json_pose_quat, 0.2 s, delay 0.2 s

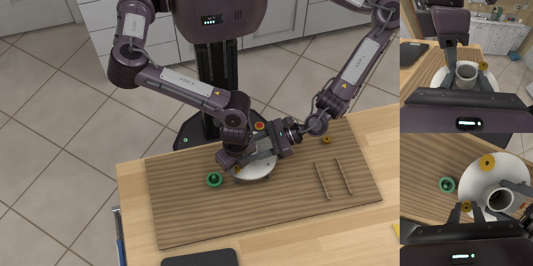R 516 -44 105, 0 0 -100, -44 90 0, 27. L 469 6 113, 0 -94 -34, -100 0 0, 49. Base. Camera 1159 -160 1366, -53 2 -85, 17 98 -8
{"right": {"position": [0.516, -0.044, 0.105], "rotation": [0.000, -0.224, 0.975, 0.000], "gripper": 0.027}, "left": {"position": [0.469, 0.006, 0.113], "rotation": [0.407, 0.579, -0.578, 0.407], "gripper": 0.049}, "base": [0.000, 0.000, 0.000]}

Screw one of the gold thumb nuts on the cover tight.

{"right": {"position": [0.515, -0.045, 0.104], "rotation": [0.002, -0.177, 0.984, 0.003], "gripper": 0.042}, "left": {"rotation": [0.407, 0.579, -0.577, 0.407], "gripper": 0.040}}
